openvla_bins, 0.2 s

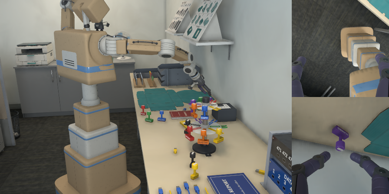R 405 -26 1866, 57 68 46, -40 -26 88, 37, tips 0 -27 146, 0 26 147. L -344 -414 2127, 2 96 29, 66 21 -72, 126, tips 0 75 146, 0 -74 147. Base. Camera 635, -3 -96 -29

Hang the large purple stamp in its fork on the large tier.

129 128 128 129 128 128 74 128 128 128 128 128 128 128 128 128 128 128 128 255 128 128 128 128 128 128 128 128 128
